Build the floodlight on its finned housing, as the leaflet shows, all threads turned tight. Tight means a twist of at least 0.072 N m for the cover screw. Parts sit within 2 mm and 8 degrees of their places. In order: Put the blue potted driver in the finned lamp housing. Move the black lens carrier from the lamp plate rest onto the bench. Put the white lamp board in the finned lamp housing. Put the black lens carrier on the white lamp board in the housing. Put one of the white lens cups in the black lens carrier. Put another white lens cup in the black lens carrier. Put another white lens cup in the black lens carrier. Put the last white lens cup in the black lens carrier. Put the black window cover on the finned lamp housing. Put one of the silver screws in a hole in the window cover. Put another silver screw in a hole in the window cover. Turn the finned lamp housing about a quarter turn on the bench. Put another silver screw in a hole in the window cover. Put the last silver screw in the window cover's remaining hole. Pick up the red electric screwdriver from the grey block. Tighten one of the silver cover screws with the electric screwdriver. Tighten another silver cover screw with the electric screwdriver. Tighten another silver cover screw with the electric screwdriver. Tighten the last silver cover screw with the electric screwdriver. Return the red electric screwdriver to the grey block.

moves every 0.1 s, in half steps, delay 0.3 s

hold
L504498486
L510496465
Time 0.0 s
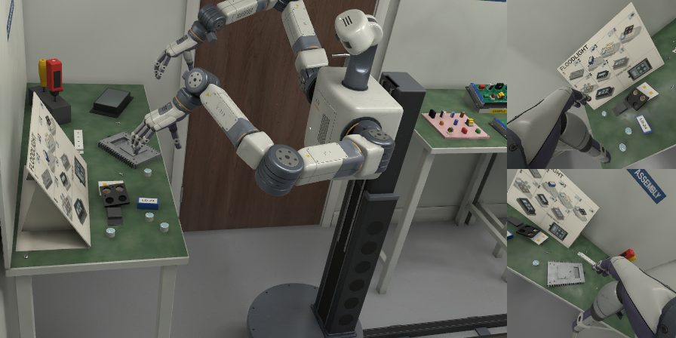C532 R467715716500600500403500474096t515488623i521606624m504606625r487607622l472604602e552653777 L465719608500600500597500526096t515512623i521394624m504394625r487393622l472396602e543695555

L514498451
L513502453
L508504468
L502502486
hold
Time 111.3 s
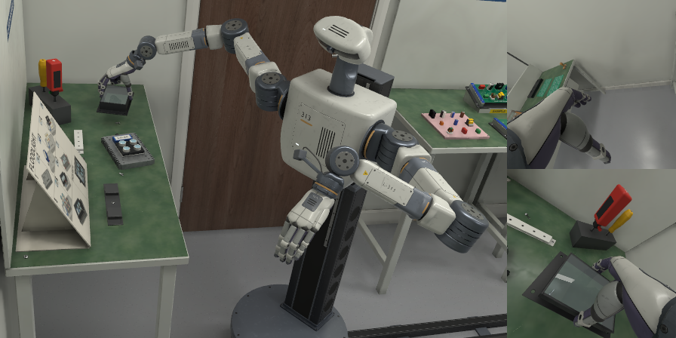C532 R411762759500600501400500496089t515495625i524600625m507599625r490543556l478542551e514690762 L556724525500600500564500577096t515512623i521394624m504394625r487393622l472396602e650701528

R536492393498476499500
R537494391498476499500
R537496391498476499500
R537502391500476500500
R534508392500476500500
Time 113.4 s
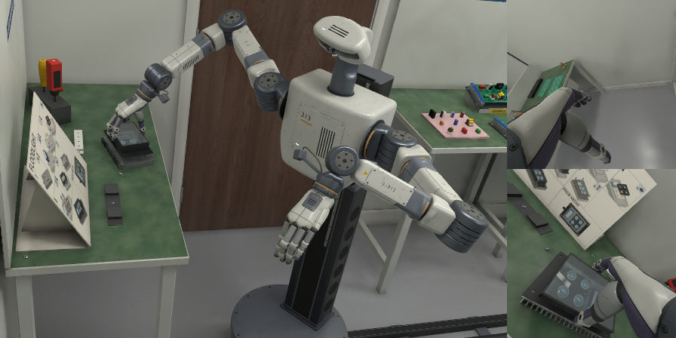C532 R431768701500600501413501451089t515495625i524600625m507599625r490543556l478542551e510682758 L556724525500600500564500577096t515512623i521394624m504394625r487393622l472396602e650701528

R500508500
R500506500
R500504500
hold
hold
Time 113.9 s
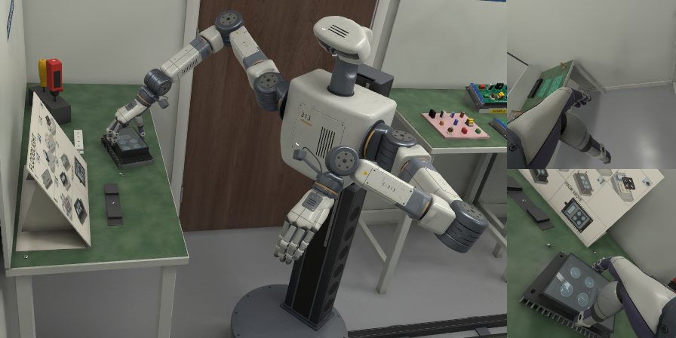C532 R431772701500600501413501451089t515495625i524600625m507599625r490543556l478542551e508684758 L556724525500600500564500577096t515512623i521394624m504394625r487393622l472396602e650701528

hold
Rt501512502i500493501m499493500
R500500500t501500500i500499500m500499500
Rt500498500i500502500m500502500
Rt499497499m500504500
Rt499496499i500502500m500507500r500499502l500499501
Rt500496499i500504499m500505500r500496504l501497503
Ri500504499r500499505l500499504
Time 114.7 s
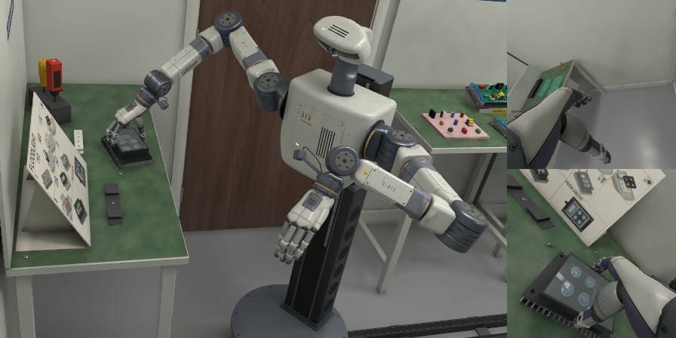C532 R431773701500600501413501451094t516492624i524601625m506600625r490543556l478542551e508684758 L556724525500600500564500577096t515512623i521394624m504394625r487393622l472396602e650701528

Rt500499500r500499503l501499506
Rr500501505l501499505
Ri500499500l501499504
Rt500501500
Rr500500502l500500501
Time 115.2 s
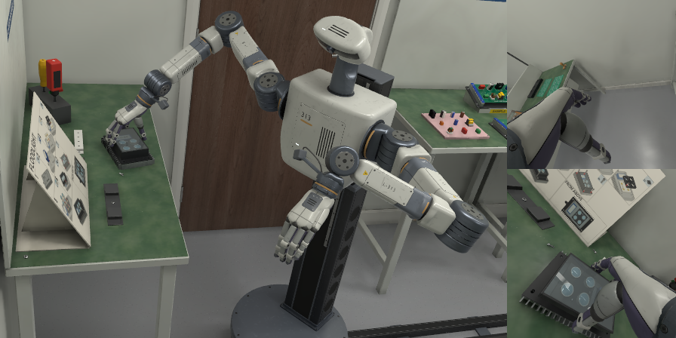C532 R431773701500600501413500451096t515487623i524607624m506606625r490541561l478540555e508684758 L556724525500600500564500577096t515512623i521394624m504394625r487393622l472396602e650701528

hold
Rr500499501
Rr500499501
hold
hold
hold
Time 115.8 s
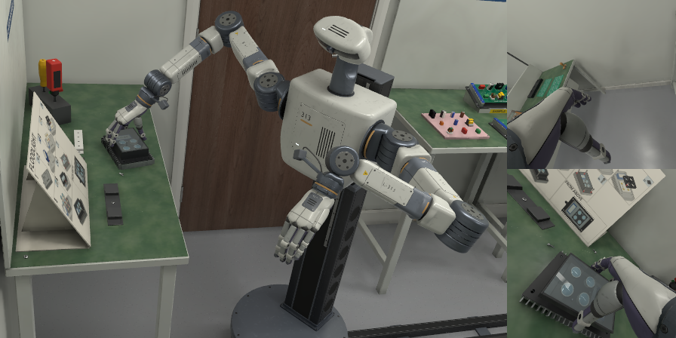C532 R431773701500600501413501451096t515488623i524606624m506606625r490540566l479539559e508684758 L556724525500600500564500577096t515512623i521394624m504394625r487393622l472396602e650701528

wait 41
R500490500
R500480500
R500468500
R502466501
R500476500
hold
hold
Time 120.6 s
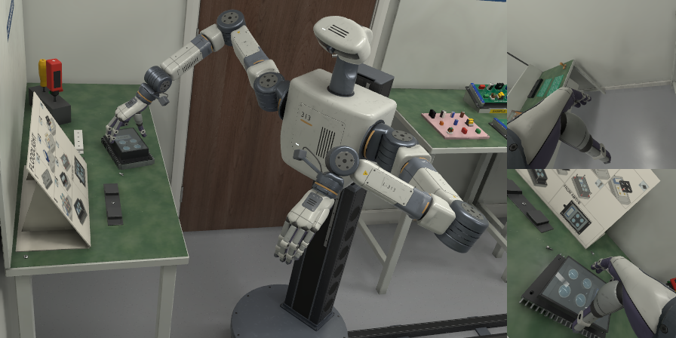C532 R431768701500600501413500451096t515488623i524606624m506606625r490540566l479539559e509683758 L556724525500600500564500577096t515512623i521394624m504394625r487393622l472396602e650701528

R500500500
hold
hold
hold
Ri499500500m500497500
Ri497500500m499480498
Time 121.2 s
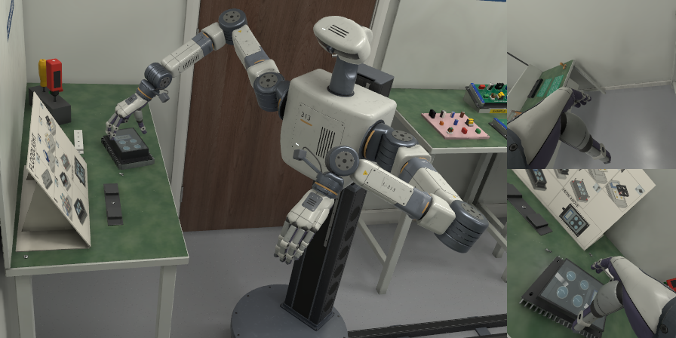C532 R431766701500600501413501451096t515488623i524606624m506606625r490540566l479539559e510682758 L556724525500600500564500577096t515512623i521394624m504394625r487393622l472396602e650701528

Ri494500500m498453483
Ri493500500m499445459
Rm501462455
Rm501486468
Rm501497487
hold
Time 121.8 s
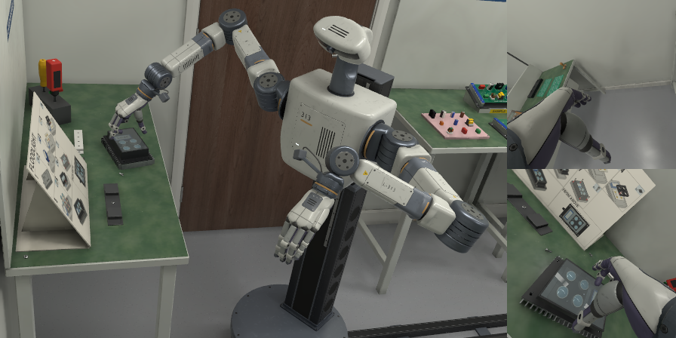C532 R431766701500600501413501451079t515488623i518606624m505558606r490540566l479539559e510682758 L556724525500600500564500577096t515512623i521394624m504394625r487393622l472396602e650701528

Rt500505502i499498501
R484490493t500515502i499489502
R459478483t500514501i500489501
R443480476496508498500i500487497
R437490475493516497500t500505495i500489491
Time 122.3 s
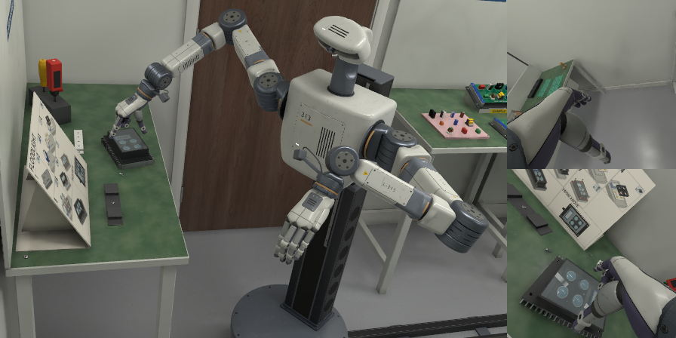C532 R431766701500600501413500451070t515489623i516605624m506543575r490540566l479539559e510682758 L556724525500600500564500577096t515512623i521394624m504394625r487393622l472396602e650701528

R444500479489526495500t500509490i500486483e457528483
R451504482485532495500t501511483i501489486
R458508485483534494500t501509486i502490492
R460510486482534496500t501510491i502490498
R460512486484536497500t500510497i501488500
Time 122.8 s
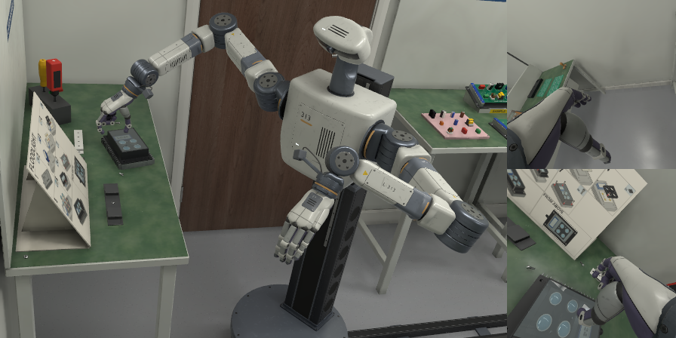C532 R418763695503600495407501463036t515510618i515579612m506543575r490540566l479539559e500687754 L556724525500600500564500577096t515512623i521394624m504394625r487393622l472396602e650701528

R462514487483536499500t501512499i500495500
R464518488483536499500i501495500
R466522489482536501500t501505500i500498500
R463532485484530501500t500495500i501495499m500500499
R457546483488522501500i500499500
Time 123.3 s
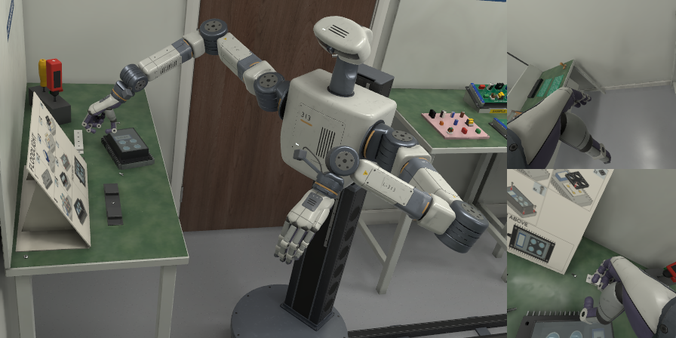C532 R409766691503598481401500489015t517525606i517566608m506543575r490540566l479539559e494691751 L556724525500600500564500577096t515512623i521394624m504394625r487393622l472396602e650701528

R463556485493514501500t499500500i500499500
R475556488t500506499i500496498m500500499r500500499l500500499
R489540495t500501500i500501500
Rt500501499i500499499m500500501r500501500l501500500
Rt500502501i499503501r500500501
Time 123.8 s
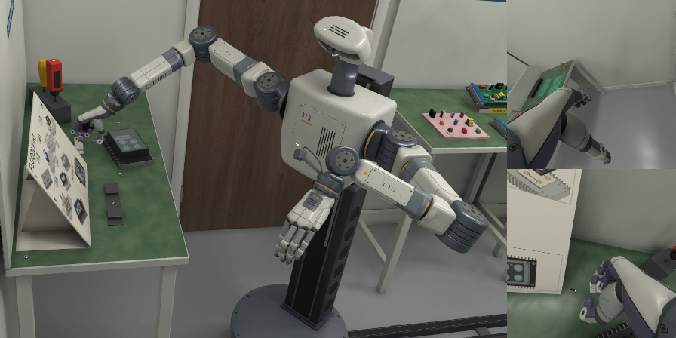C532 R399775687497595469401500512013t517525606i518563608m506543574r490540566l479539559e486697745 L556724525500600500564500577096t515512623i521394624m504394625r487393622l472396602e650701528

Rt501503500l500500501
hold
R500504496
R501514483
R502524472501502498500
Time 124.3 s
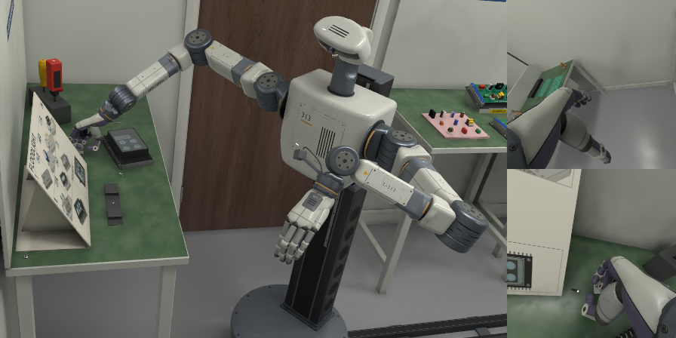C532 R397780687496595469401500513008t517530606i518563608m506543574r490540566l479539559e484698743 L556724525500600500564500577096t515512623i521394624m504394625r487393622l472396602e650701528

R502526477
R500522487
R500516496
R499510497
hold
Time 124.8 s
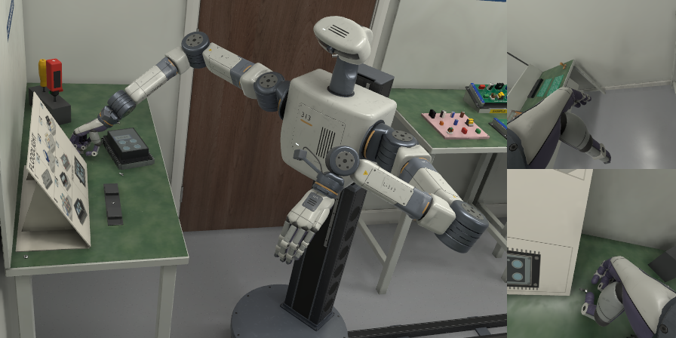C532 R398784683496595469401501514008t518530606i518564608m506543574r490540566l478539560e481700741 L556724525500600500564500577096t515512623i521394624m504394625r487393622l472396602e650701528

hold
Rt499502500i500498500
Rt500504500i501495500
hold
Rt500503500i501495500
Ri500495500
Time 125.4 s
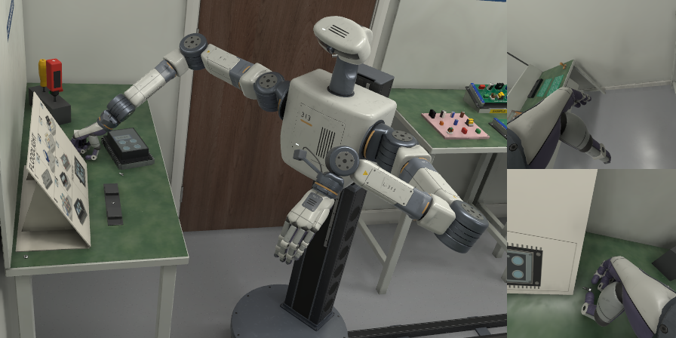C532 R398786682496595469401501514008t518531606i518564608m506543574r490540566l478539560e480701740 L556724525500600500564500577096t515512623i521394624m504394625r487393622l472396602e650701528

Rt500502500i500495500
Rt500497500i500495500
Rt500498500
Rt500501499i500498498m500500499r500500499l501500499
Rt501505498i501497497m500500497r500500497l501500497
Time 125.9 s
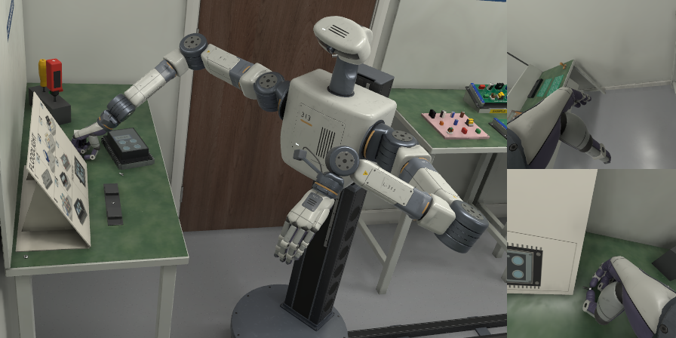C532 R398786682496595469401501514000t518535606i519556608m506543574r490540566l478539560e480701740 L556724525500600500564500577096t515512623i521394624m504394625r487393622l472396602e650701528

hold
Rt500504499m500500497r500500497l501500497
Rm500500497r500500497l500500498
R500496500i500497499m500500497r500500497l500500498
R500488500m500500497r500500497l500501498
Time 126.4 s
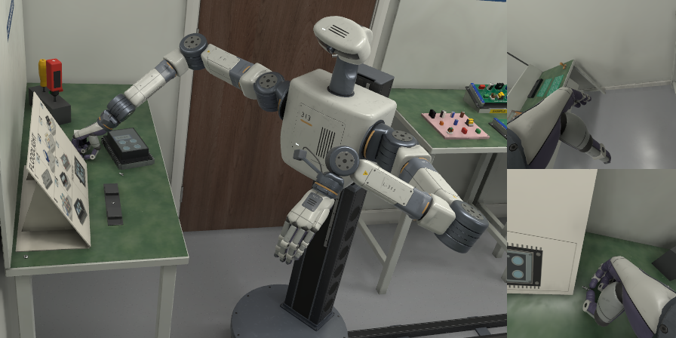C532 R398786682496595469401501514000t518535606i519554607m506543572r490540564l479539557e480701740 L556724525500600500564500577096t515512623i521394624m504394625r487393622l472396602e650701528

R500482500
R500478500t501504498i501496498m500500497r500501498l500501498
R500476500
R500472500
R501480498m500501499r499501499l500501499
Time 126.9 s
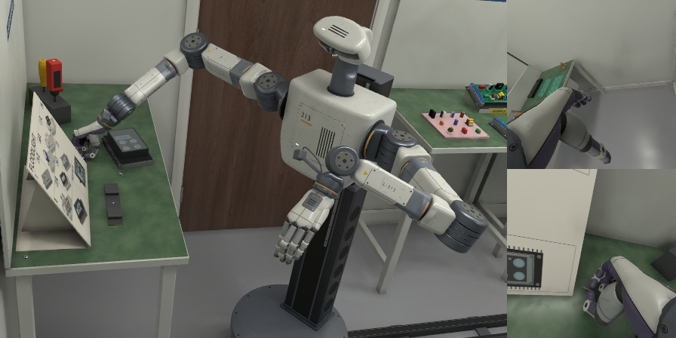C532 R398784682496595469401501514000t517535606i519554608m507543567r490540560l479540554e481701740 L556724525500600500564500577096t515512623i521394624m504394625r487393622l472396602e650701528

R500490500
hold
hold
hold
R512478497518494499500
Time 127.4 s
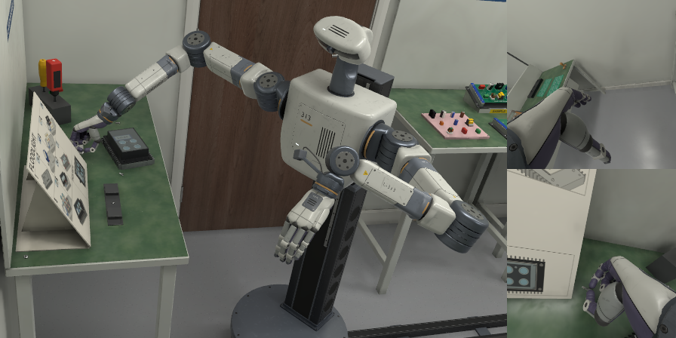C532 R398779682496595469401501514000t518535607i519553608m507544565r490541558l478541552e482699742 L556724525500600500564500577096t515512623i521394624m504394625r487393622l472396602e650701528

R528458495537488497500
R554448492553482496500
R574456492561480497500
R586464491564478499500
R591474493566478500500
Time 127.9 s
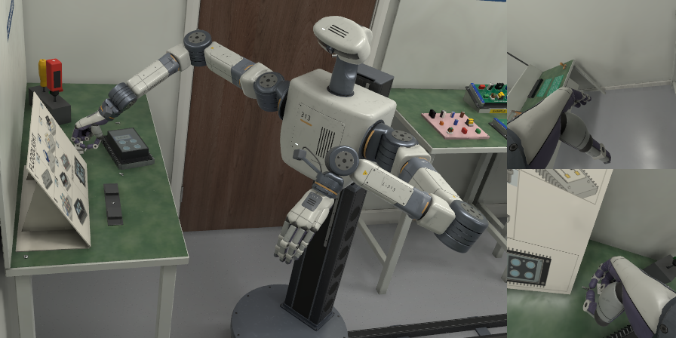C532 R401774682499599485400500509000t518535607i519553608m507544565r490541558l478541552e483699742 L556724525500600500564500577096t515512623i521394624m504394625r487393622l472396602e650701528

R595484495567478502500
R598492497568478505500
R597498498567478508500
R596506502564478509500
R596518507565478512500
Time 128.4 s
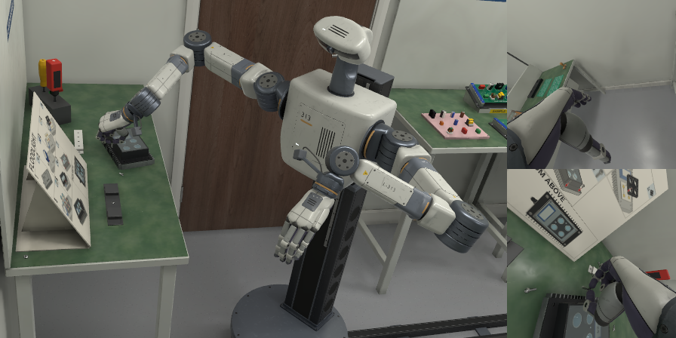C532 R426766683494589545401499488000t518535607i519553608m507544565r490541558l478541552e481699740 L556724525500600500564500577096t515512623i521394624m504394625r487393622l472396602e650701528

R592528511562480513500
R565528508544486509500e471540458
R531522505524492505500e480516471
R508514506512496503500e485500480
R508518502508498502500e481492474
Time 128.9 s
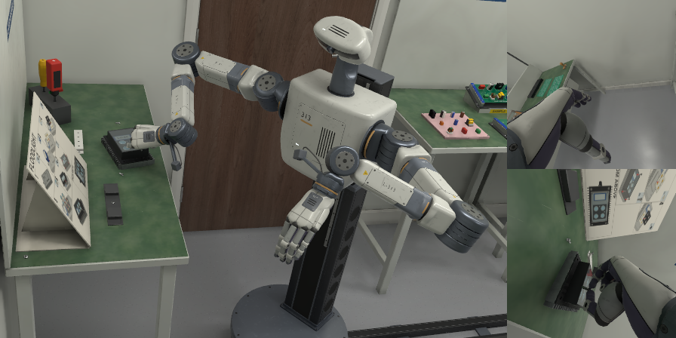C532 R446768686476558578404500471000t518535607i519553608m507544565r490541558l478541552e475707733 L556724525500600500564500577096t515512623i521394624m504394625r487393622l472396602e650701528

R509518500508496502500e477486468
R506512505510496502500
R501510512510498502500t500505497i500497499r500501499
R499512511505500502500
R498510504
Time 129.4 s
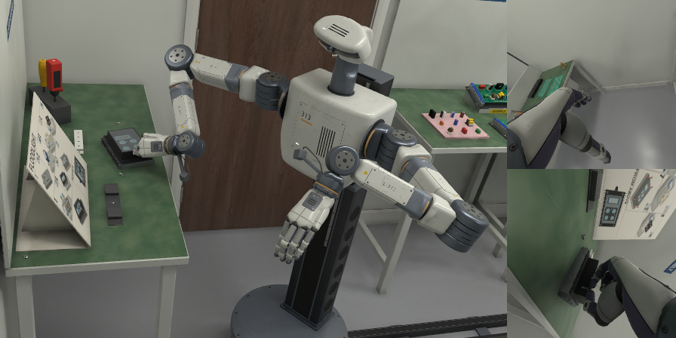C532 R449772687471548583406500467000t518535607i519553608m507544565r490541558l478541552e470707726 L556724525500600500564500577096t515512623i521394624m504394625r487393622l472396602e650701528

R500506500e487482481
hold
hold
hold
R506504505e495494496
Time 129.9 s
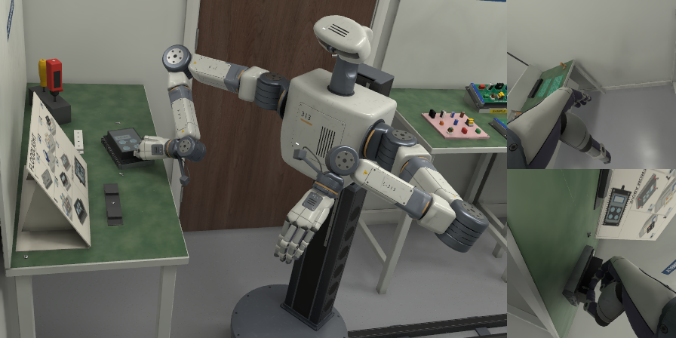C532 R449774688470545584406500467000t517536606i519554609m507544565r490542557l478541552e469706723 L556724525500600500564500577096t515512623i521394624m504394625r487393622l472396602e650701528

R509508509e496492494
R508506506
hold
hold
hold
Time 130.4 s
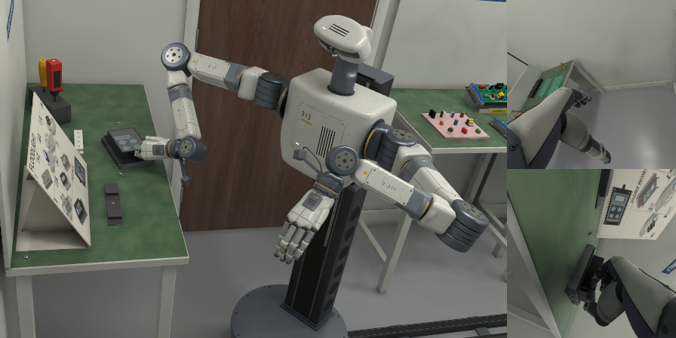C532 R450775689470545584406500467000t517536606i519554609m507544565r490542557l478541552e467704721 L556724525500600500564500577096t515512623i521394624m504394625r487393622l472396602e650701528

hold
R498500499
R498502499
hold
R500504500t501504498i501495497e503506503
R500504500e501506503
R500504500501502498500e502506505
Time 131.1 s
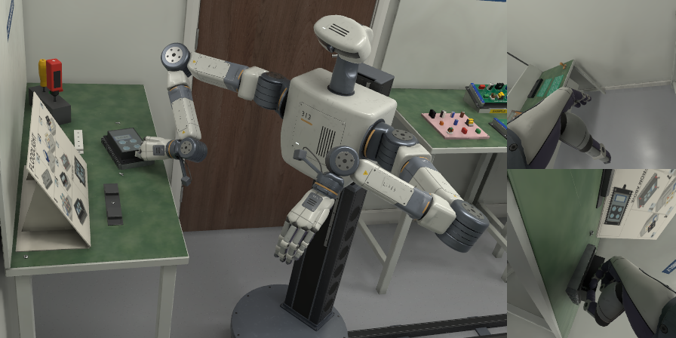C532 R450775689470545584406500467000t517536606i519554609m507544565r490542557l478541552e467704721 L556724525500600500564500577096t515512623i521394624m504394625r487393622l472396602e650701528

R500504500
R500506500
R501506498
R501504498
R501504498
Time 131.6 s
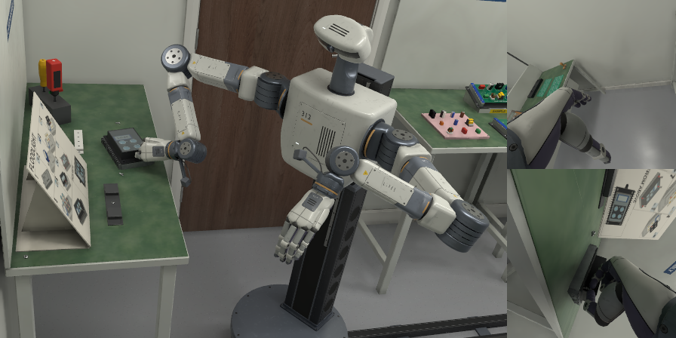C532 R450776689472545584405501468000t518535606i519554608m507544565r490542557l478541552e468705721 L556724525500600500564500577096t515512623i521394624m504394625r487393622l472396602e650701528

hold
R500502500
hold
hold
Rt500502499i500498499
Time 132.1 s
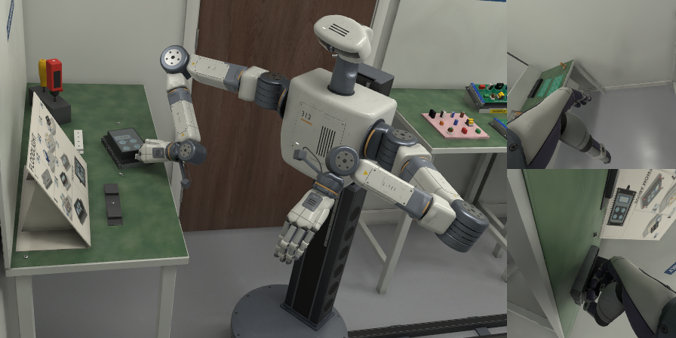C532 R450777689471545584405501468000t518535606i519554608m507544565r490542557l478541552e467706720 L556724525500600500564500577096t515512623i521394624m504394625r487393622l472396602e650701528

Rt499500500i500499500
Rt500498500i500502500
Rt500495501i499505500
Rt500494500i499509499m500500502r500500502l500500502
Rt500498500m500501504l501498503
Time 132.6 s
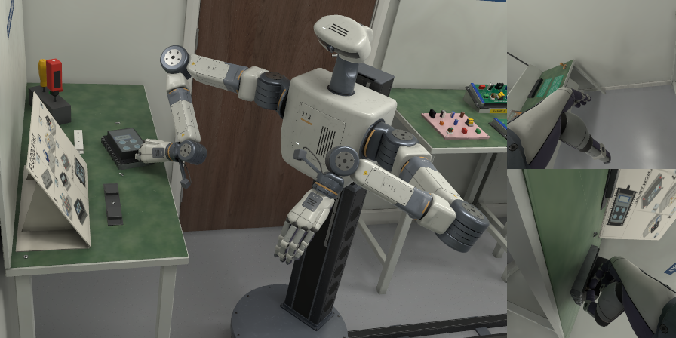C532 R450777689471545584405501468000t517535606i519554608m507544565r490542557l478541552e467706720 L556724525500600500564500577096t515512623i521394624m504394625r487393622l472396602e650701528

Rt500501500m500500506r500498506l501497503
Ri500501500m500500506r500499504l500499502
R502500496m500499505r500500504l500500502
R504496491i500499500m500500502r500500502l500500502e489486482
R506492483t500498500i500501500m500500502r500500502
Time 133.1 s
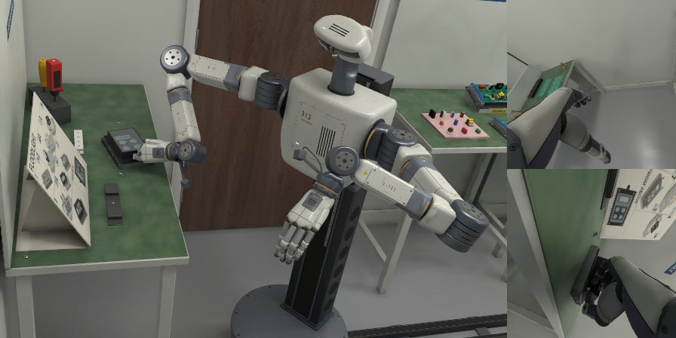C532 R450777689471545584405501468007t517531606i518563608m507544570r490541561l479539555e467706720 L556724525500600500564500577096t515512623i521394624m504394625r487393622l472396602e650701528

R506486472498498499500r500500502l501500502
R505488474r500500502
Rl500500502e486474463
Rr500499501
Rl500500501
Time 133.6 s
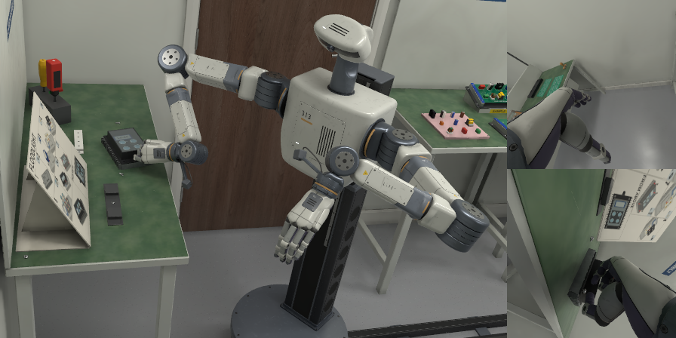C532 R451775685471546584406501467008t517530606i518564608m507544574r490541565l479539558e465704716 L556724525500600500564500577096t515512623i521394624m504394625r487393622l472396602e650701528

hold
hold
R501494498494482495500
R501490498486464492500
R503486497481448489500
R502486496477440487500e624532671
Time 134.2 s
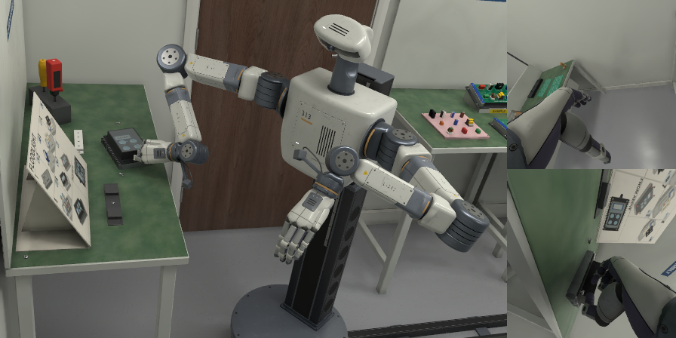C532 R451775684470546583406501466009t517530606i518564608m507544574r490540566l478539560e464703714 L556724525500600500564500577096t515512623i521394624m504394625r487393622l472396602e650701528

R497486492478434486500e649518665
R492486494482432483500e657492638
R491486491484430482500e646472604
R491490491486430478500
R490492493488432477500
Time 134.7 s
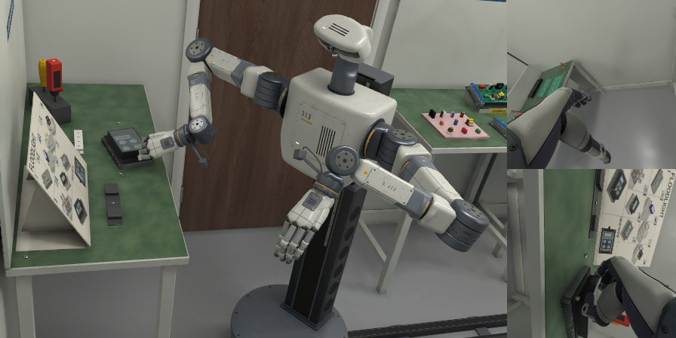C532 R450773681444563553432502427009t517530606i518564608m507544574r490540566l478539560e486707746 L556724525500600500564500577096t515512623i521394624m504394625r487393622l472396602e650701528

R488494492489436475500
R488494492492444479500
R489496491494456484500
R491498491497466488500
R492498494499470488500
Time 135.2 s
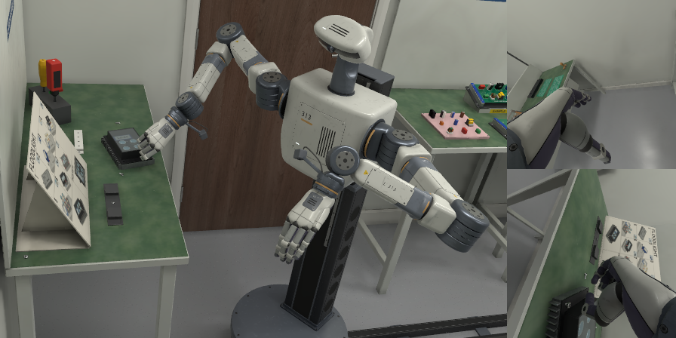C532 R448771678439578512483502402009t517530606i518564608m507544574r490540566l478539560e510695761 L556724525500600500564500577096t515512623i521394624m504394625r487393622l472396602e650701528

R492498494499470488500
R492498494501468487500e445422429
R493500492502466486500e448440430
R493502492502464486500e453460439
R492502490505460485500e453478443
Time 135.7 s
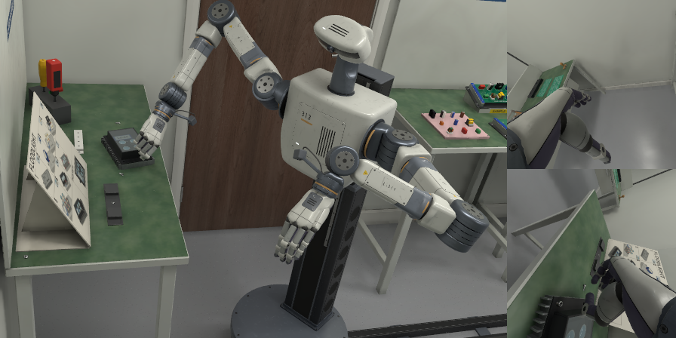C532 R446771675447585494513500401009t517530606i518564608m507544574r490540566l478539560e501673750 L556724525500600500564500577096t515512623i521394624m504394625r487393622l472396602e650701528

R488502488508448482500e444488435
R487504485513438477500e438502430
R485504484515434476500e436516429
R486504483519432478500e437526431
R486504483520432481500e439532430
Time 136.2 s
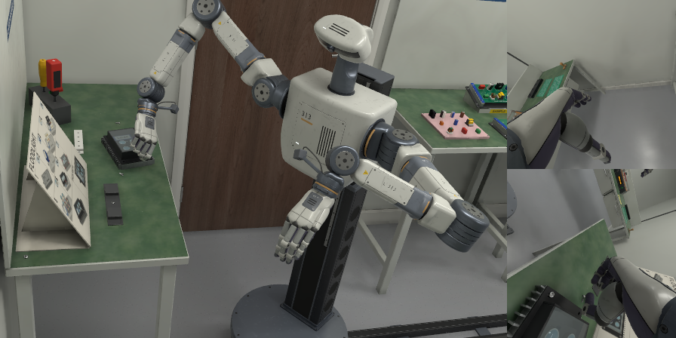C532 R444771671467592480553501415009t517530606i518564608m507544574r490540566l478539560e485663730 L556724525500600500564500577096t515512623i521394624m504394625r487393622l472396602e650701528

R487506481521432483500e442534421
R487506481522432486500e448528408
R488506479525432489500
R488508477526434492500
R491512476526434496500
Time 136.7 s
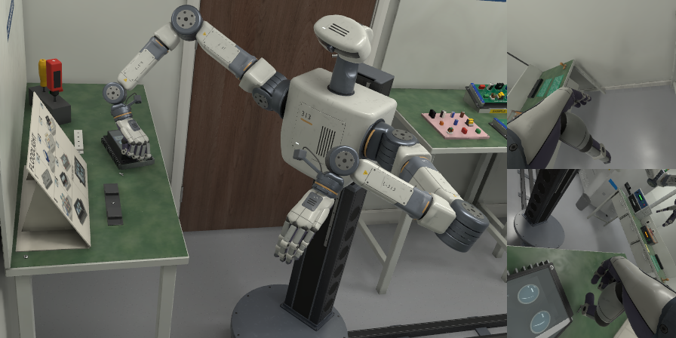C532 R441772668492598485589501455009t517530606i518564608m507544574r490540566l478539560e473669716 L556724525500600500564500577096t515512623i521394624m504394625r487393622l472396602e650701528

R495514478527434499500
R496514480526432501500
R497514483526432505500e494512427
R496516485524432509500e494518455
R498518490524434511500e495518473
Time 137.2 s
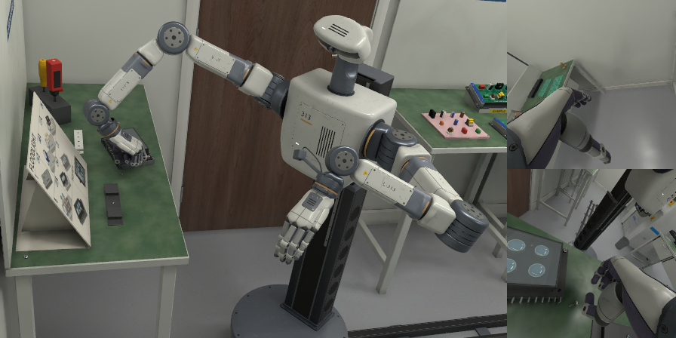C532 R439775663499600505599500512009t517530606i518564608m507544574r490540566l478539560e464673688 L556724525500600500564500577096t515512623i521394624m504394625r487393622l472396602e650701528

R501520494521438512500e498512475
R502516496517450512500e501504478
R502510496509468509500e501502489
hold
R500502500501496503500
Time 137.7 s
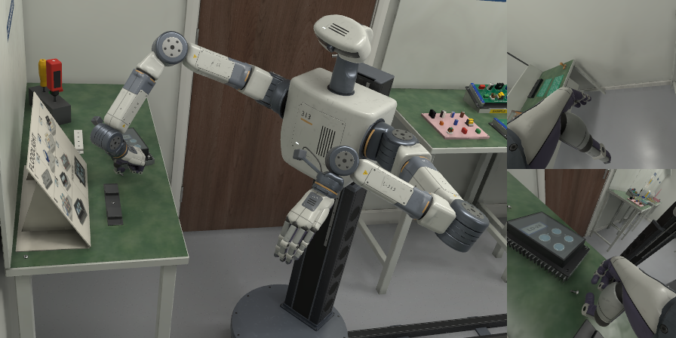C532 R438779661484596521577499563009t517530606i518564608m507544574r490540566l478539560e463676676 L556724525500600500564500577096t515512623i521394624m504394625r487393622l472396602e650701528

R499500502
R500500500500500500500
R499500502
R491510511500504500500
R480520519500508500500
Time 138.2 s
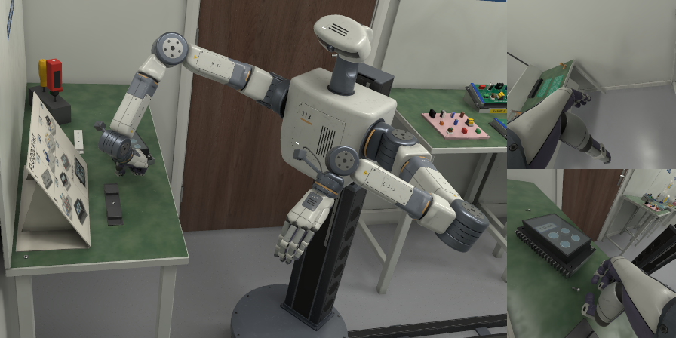C532 R438780661478595522570500571009t517530606i518564608m507544574r490540566l478539560e463676674 L556724525500600500564500577096t515512623i521394624m504394625r487393622l472396602e650701528

R480526519
R488524512
R496518505
R499512502
hold
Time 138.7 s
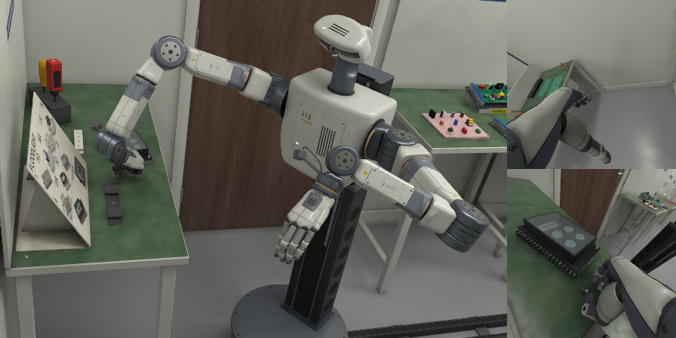C532 R435784664479595523573500568009t517530606i518564608m507544574r490540566l478539560e462679675 L556724525500600500564500577096t515512623i521394624m504394625r487393622l472396602e650701528

R497502501
Rt500505500i500495500
R500500500
Ri500495500
Rt500502500i500495500
